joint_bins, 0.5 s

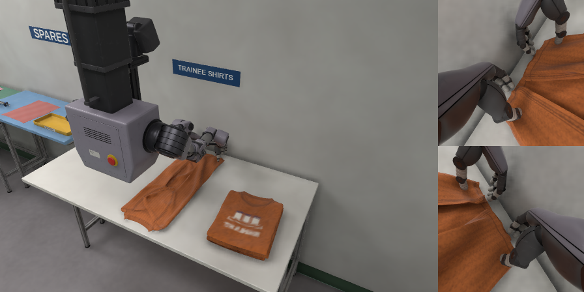R joints 45 -13 36 5 -49 -25, 686 -78 823, -1 -2 -100, 87 50 -2, 48, tips 15 15 124, 23 78 125, 5 78 125, -14 79 122, -35 79 109. L joints 46 -14 35 5 -48 -25, 686 76 822, -1 1 -100, -87 50 2, 48, tips 15 -15 124, 23 -78 125, 5 -78 125, -14 -78 121, -35 -79 110. Torso joints 496. Base. Camera -730 -797 1900, 76 38 -53, 46 -89 2

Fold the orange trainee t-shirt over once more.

130 128 121 129 133 127 129 128 128 128 128 128 128 128 128 128 128 128 128 128 128 128 132 129 114 130 138 126 127 128 128 128 128 128 128 128 128 128 128 128 128 128 128 128 128 128 128 128
